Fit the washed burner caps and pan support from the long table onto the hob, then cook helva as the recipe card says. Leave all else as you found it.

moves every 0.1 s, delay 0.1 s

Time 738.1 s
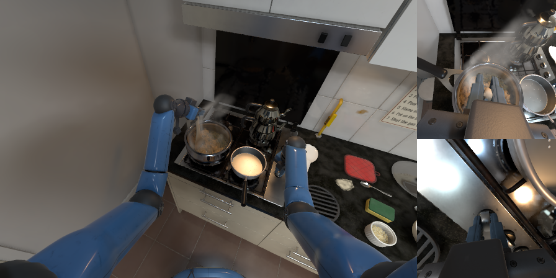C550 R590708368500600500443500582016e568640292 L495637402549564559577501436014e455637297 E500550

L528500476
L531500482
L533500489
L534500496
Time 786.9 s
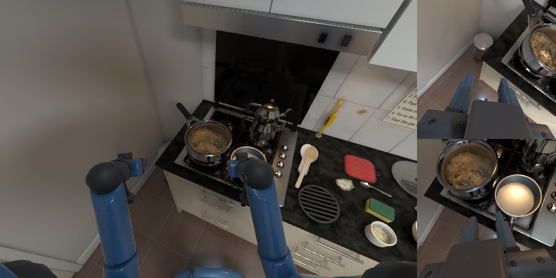C550 R525647345489577563599500517032e551655250 L435642343495574567600500508046e446655247 E500550

R499500500
B501499496
R500500500 B504495485
B509490470
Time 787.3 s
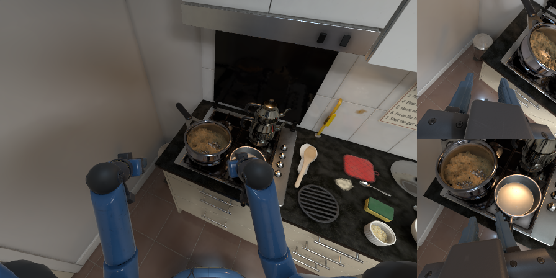C550 R525647345489577564599499517032e552655251 L436643343495574567600499508046e447655248 E500550

B514484455
B517480443
B519477436
B520476432
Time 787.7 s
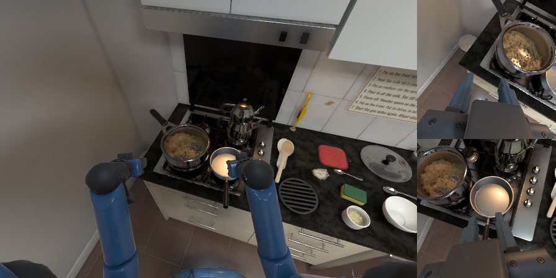C550 R525648345489577563599499517032e552655250 L436643343495574567600500508046e446655246 E500550

B519476432
B517478437
B515481445
B512485456
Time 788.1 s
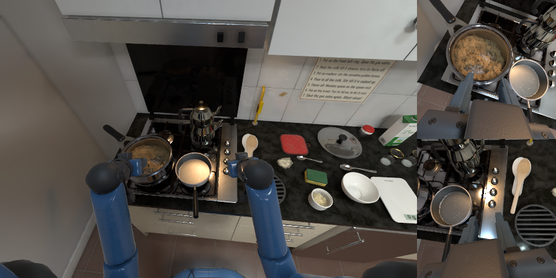C550 R525648345489577563599500517032e551655250 L435642343495574567600500508046e445655246 E500550

B509490471
B504496487
hold
hold
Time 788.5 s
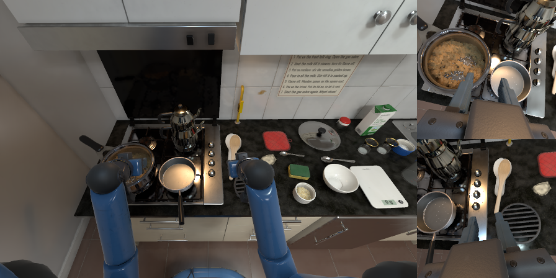C550 R525648344489577563599500517032e550655249 L435643343495574567600500508046e445655246 E500550

hold
hold
hold
hold
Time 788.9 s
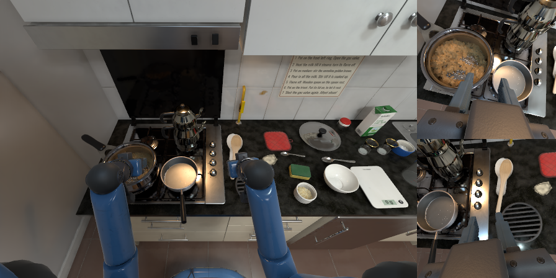C550 R525647345489577563599499517032e552655251 L436642343495574567600500508046e446655247 E500550

hold
hold
hold
R477504505499501500514 L486505504498500500500
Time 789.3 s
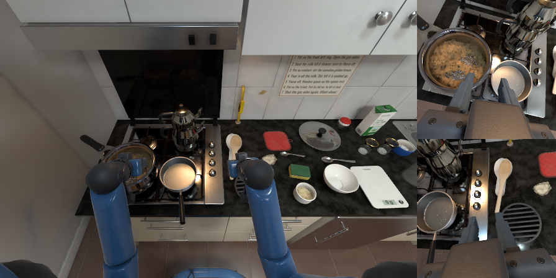C550 R525648345489577563599500517032e551655250 L435643343495574567600500508046e446655247 E500550

R457509512498501500500 L474511510497500500500
R449511515497501499500 L468514514496500499500
R449511515497502499500 L467515515496500499500
R449510515497502500500 L468514514496500500500
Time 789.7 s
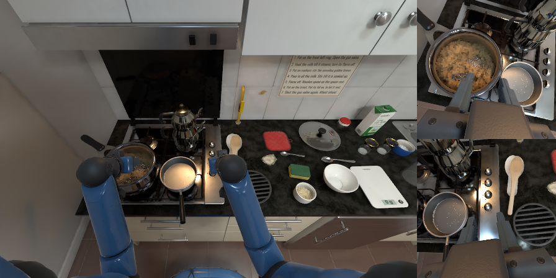C550 R505652351492579561599499515046e543653260 L423648348496578563600499508046e443654253 E500550

R450510513497501500500 L469513512496500500500
R451509512497501500500 L470512511496500500500
R451509512497501501500 L470512511496499500500
R451510513497501501500 L470513512496499500500
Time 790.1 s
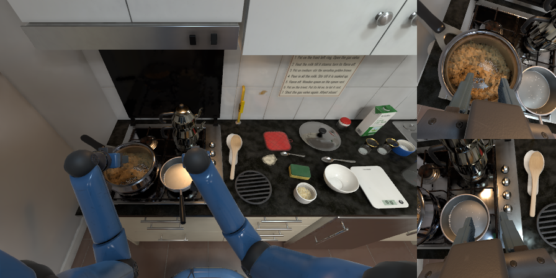C550 R483656357493582557599500512046e531648270 L409654354496582558600499508046e438653261 E500550

R450511514497501500500 L469514512496500500500
R450510515497501500500 L469514512496500500500
R450510514498501500500 L469513512496500500500
R450510513498501500500 L469512512496500500500
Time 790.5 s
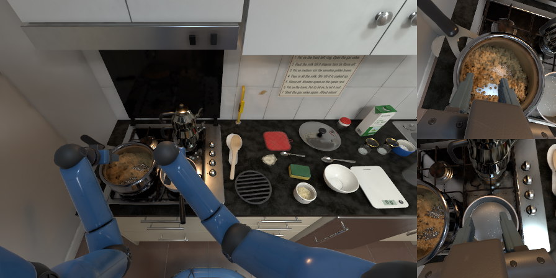C550 R461661363495584554599500510046e517639279 L396660359497585552600499508046e432650268 E500550

R451510513497501500500 L470512512496500500500
R452509513497501500500 L471512512497500500500
R455509513497501501500 L472511511497500500500
R471506509498501501500 L482507507
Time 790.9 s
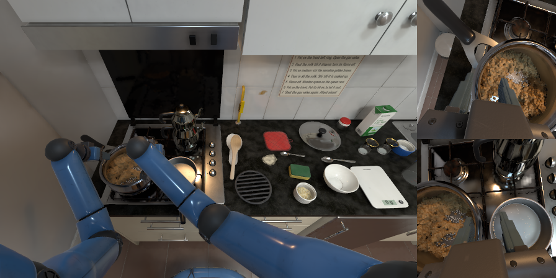C550 R439666369497586550600499508046e502624288 L383666365497588548600499507046e425646276 E500550

R490502504 L494502502499500501500
hold
hold
hold
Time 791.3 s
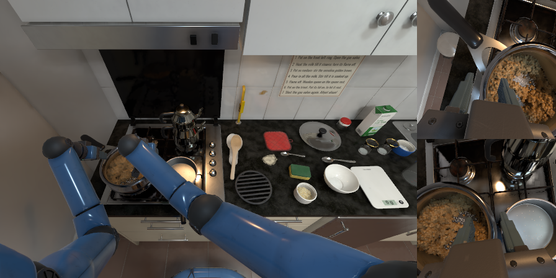C550 R437666370496587550600500508046e500621289 L381666365497588547600500507046e424646277 E500550

L500500500
hold
R500501500
hold
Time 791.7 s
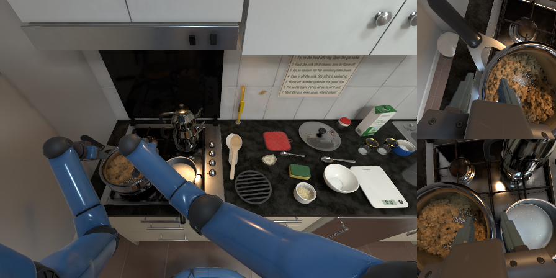C550 R437667370496587550600500508046e500621289 L381667365497588547600500507046e424646276 E500550

hold
hold
R502513500 L501513499500499500500
R502526501 L502526500
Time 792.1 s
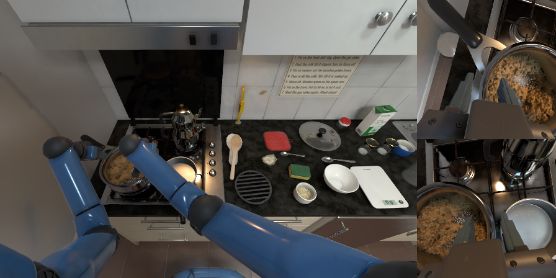C550 R437669370496587550600500508046e500621289 L381669365496588547600500508046e424646276 E500550

R501530501 L502530501
R500525500501500500500 L501525501
R500521500 L501521499
R501516499 L501516499
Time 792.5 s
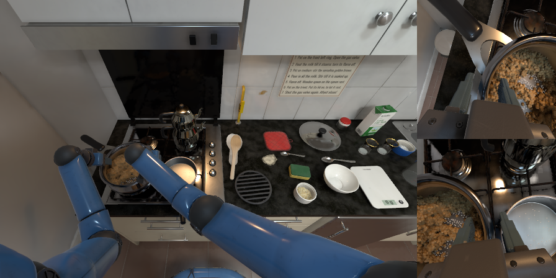C550 R437680370497586550600500508046e500621289 L382680365496588547600500508046e427648273 E500550

R501508499 L500508500
hold
hold
hold
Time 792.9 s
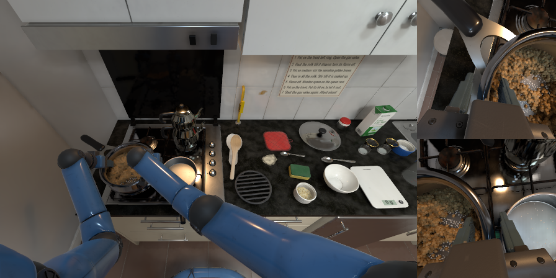C550 R438683370496586550600500508046e500621289 L382683366496588547600500508046e427648273 E500550

hold
R500500500500500500460 L500500499500500500460
R500500500500500500460 L500500499500500500460
R500499500500500500460 L500499500500500500460
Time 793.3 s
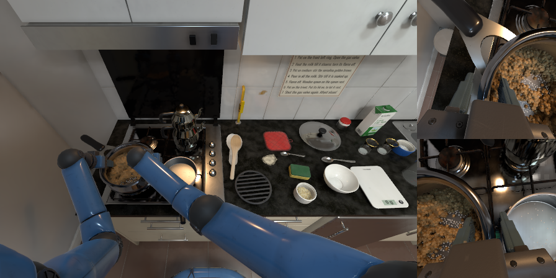C550 R437683370496586550600500508046e500621289 L382683365496588547600500508029e427648273 E500550

L500499500500500500464
R500499500500500500461
hold
hold
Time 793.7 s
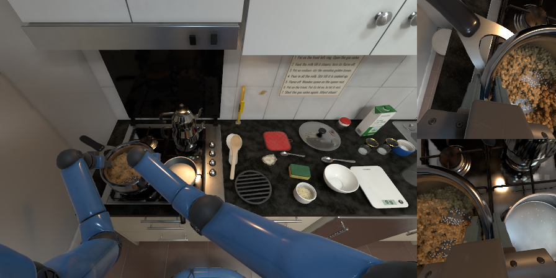C550 R437682370495586550600501509024e500622289 L382683365498588547600499506023e426648273 E500550

hold
hold
hold
hold
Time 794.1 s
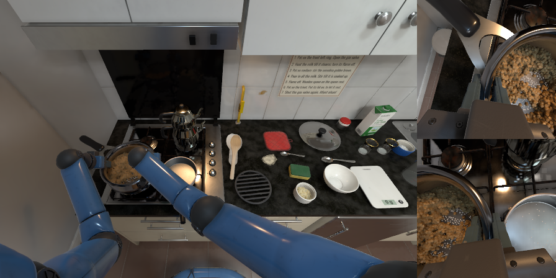C550 R437682370494586550600501510023e501622289 L382683365498588547600499507023e426648273 E500550

hold
hold
R501491501 L500491501
R502481501 L501480501
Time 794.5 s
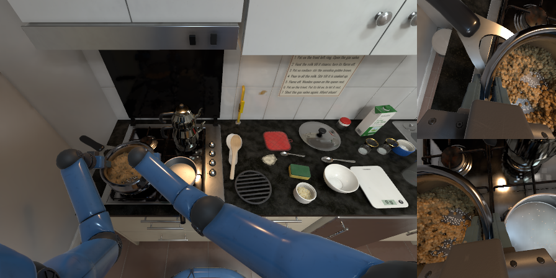C550 R438682370494587550600501510023e501622288 L382682365498589546600498506023e427648273 E500550

R507467500 L505466500
R515460497 L513459497
R525461494 L523456492
R532464491 L531461490
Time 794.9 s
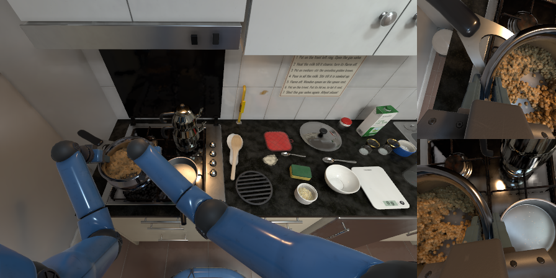C550 R445667368493587549599502510023e506627286 L389667364498589546600499507023e428647274 E500550

R539472489 L537471489
R541479490 L539478490
R542484490 L540483490
R543487490501503498500 L541485490
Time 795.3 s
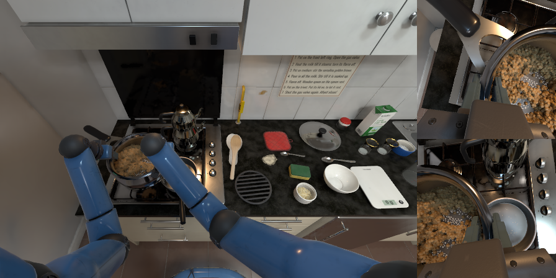C550 R459660365493587549600502510023e516636282 L404660361498589546600499506023e433649271 E500550

R544489489 L543488489501499501500
R546490488501504498500 L544489489
R546493487 L544492489501500501500
R546495487501504498500 L544493490
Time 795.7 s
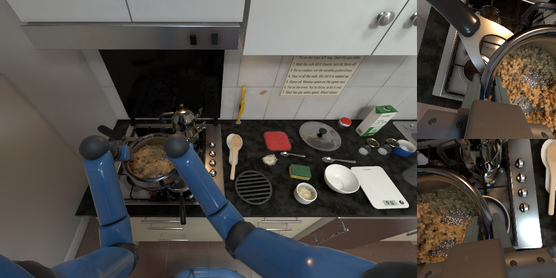C550 R478657360494587549600502508023e526644276 L423658357499589546600499505023e440652266 E500550

R546497487501504497500 L544496490501500501500
R546499488501505497500 L544497491501501501500
R546500488 L543498491
R546500487501505497500 L544498491501501501500
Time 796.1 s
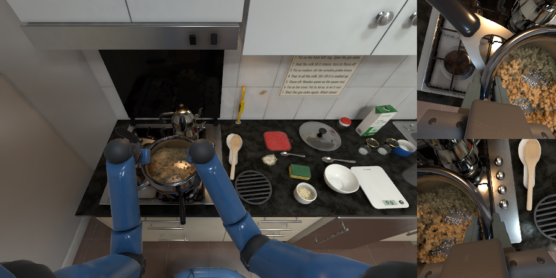C550 R497658356495587549600502505023e537649269 L442658354500589546600499502023e445653262 E500550

R546499487501505497500 L544498491
R546499487501505497500 L544498491501500501500
R545500487 L543498491501500501500
R545500488501505498500 L543498491501501501500
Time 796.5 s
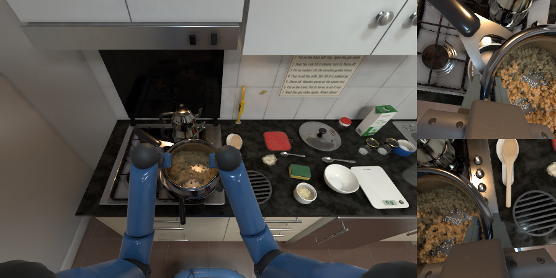C550 R517659351497587550600502502023e546653261 L461659351502589546600499499023e449653259 E500550

R545501488501505497500 L543499492501501501500
R545502489501505497500 L543500494501501501500
R544505490501506497500 L542503497501502501500
R543507492501507497500 L542505500501503501500
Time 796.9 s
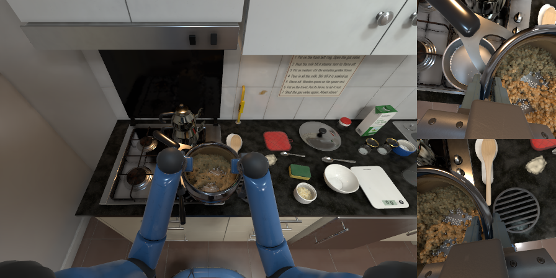C550 R536661347499587550600502497023e552654252 L480661349504588546600499494023e453653259 E500550

R542510493500507497500 L541508502501503501500
R541513494500508497500 L540510504501504501500
R540516496500509497500 L539513508501505501500
R539518497501509497500 L539515510501505501500
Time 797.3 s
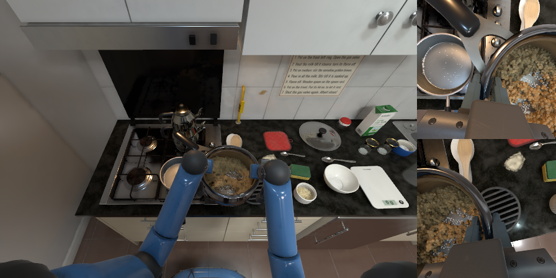C550 R553668345504587549599503488023e554655245 L499668352508589546599499485023e458652263 E500550

R538519498501510497500 L539517512501506501500
R538520498500510497500 L538518512501506501500
R537520498500510497500 L538518512501506501500
R537520498500510497500 L538517513501506501500
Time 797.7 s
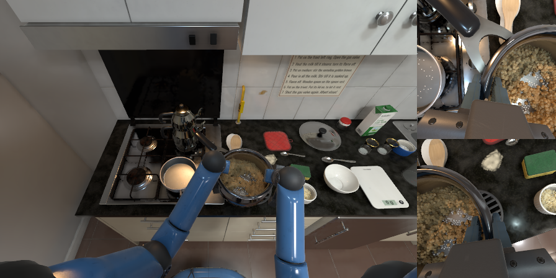C550 R570678344509587549597503477023e553655241 L516678358513589544596499474023e464649269 E500550

R535517497500511497500 L538515513501507501500
R533515496500511497500 L536512512501507501500
R526511496500509497500 L528508509502505501500
R517508496500507497500 L519505505502503501500
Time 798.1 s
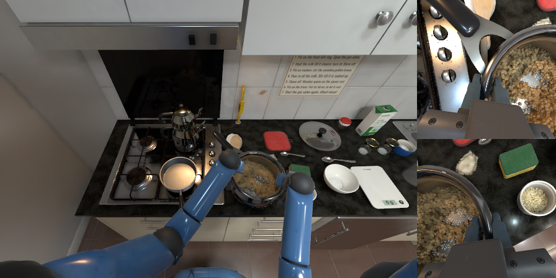C550 R583686343515587547594503465023e553655240 L532686364519589542592499462023e471645276 E500550

R508507496500505497500 L508505501
R502508497 L501505499501499501500
R499504498 L497501498
hold
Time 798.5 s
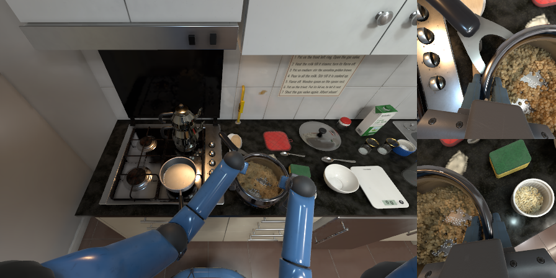C550 R586690343517586547593503462023e553655240 L535690365520588542591498460023e473644277 E500550

hold
hold
hold
hold
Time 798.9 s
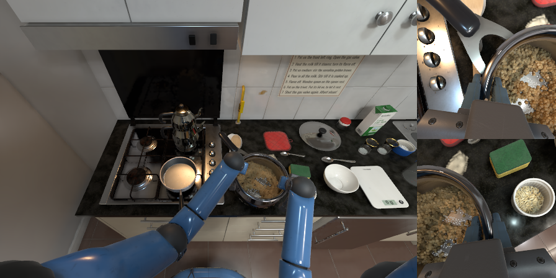C550 R586690343517586547593503462023e553655240 L535690365520588542592499460023e473644277 E500550

R500501499499502497523 L498500500501498501523
hold
L498500499
hold
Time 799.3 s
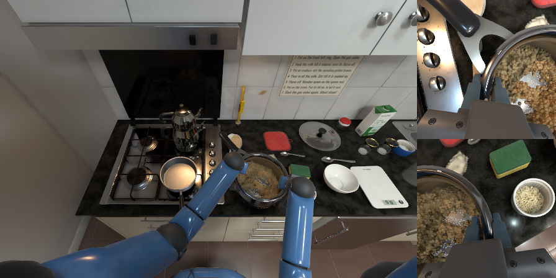C550 R586690343518586547592502462039e553655240 L535690365520588543592499460030e473644278 E500550

hold
R501500500
hold
hold
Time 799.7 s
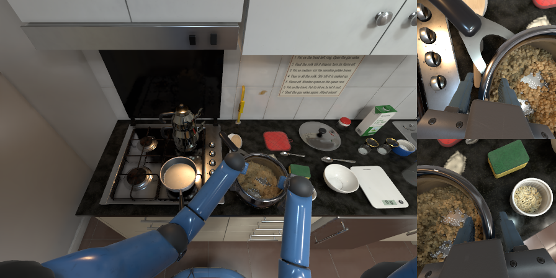C550 R586690343520586546592500461046e553655241 L535690365519588544592500461046e473644277 E500550

hold
hold
hold
hold
